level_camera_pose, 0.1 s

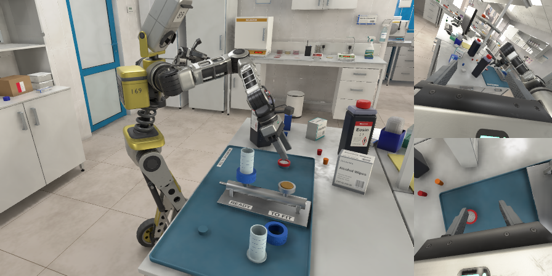R 273 435 861, 49 84 -22, -41 0 -91, 70. L 8 207 1515, 69 7 -72, -66 -35 -67, 110. Camera 532, 0 41 91, 100 1 0
R568609465549584478459500409070 L502552629569507428434465433110

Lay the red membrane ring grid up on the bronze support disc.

R571613475552583479462500408070 L502552629570507429434465433110
